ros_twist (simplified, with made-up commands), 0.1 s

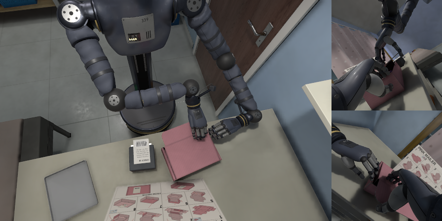R 507 177 932, 15 1 -99, 98 9 15, 80, tips 15 -1 124, 21 94 125, 4 96 125, -12 93 121, -27 91 109. L 533 252 889, 10 -73 -68, -6 67 -74, 26, tips 15 -27 124, 21 -69 126, 5 -69 125, -12 -67 121, -27 -69 109. Base. Camera 699 -71 1739, -37 14 -92, 27 96 4

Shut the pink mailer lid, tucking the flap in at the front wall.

right_twist: {linear: {x: 0.018, y: 0.001, z: 0.091}, angular: {x: 0.00, y: 0.42, z: 0.09}}
right_gripper: {position: 0.083}
right_thumb: {thumb_x: 0.000, thumb_y: 0.000, thumb_z: 0.000}
right_index: {index_x: 0.000, index_y: 0.000, index_z: 0.000}
right_middle: {middle_x: 0.000, middle_y: 0.000, middle_z: 0.000}
right_ring: {ring_x: 0.000, ring_y: 0.000, ring_z: 0.000}
right_little: {little_x: 0.000, little_y: 0.000, little_z: 0.000}
left_twist: {linear: {x: 0.000, y: 0.000, z: 0.000}, angular: {x: 0.00, y: 0.00, z: 0.00}}
left_gripper: {position: 0.011}
left_thumb: {thumb_x: 0.000, thumb_y: 0.000, thumb_z: 0.000}
left_index: {index_x: -0.001, index_y: 0.010, index_z: -0.005}
left_middle: {middle_x: 0.000, middle_y: 0.000, middle_z: 0.000}
left_ring: {ring_x: 0.000, ring_y: 0.000, ring_z: 0.000}
left_little: {little_x: 0.000, little_y: 0.000, little_z: 0.000}
cmd_vel: {linear: {x: 0.000, y: 0.000}, angular: {z: 0.00}}
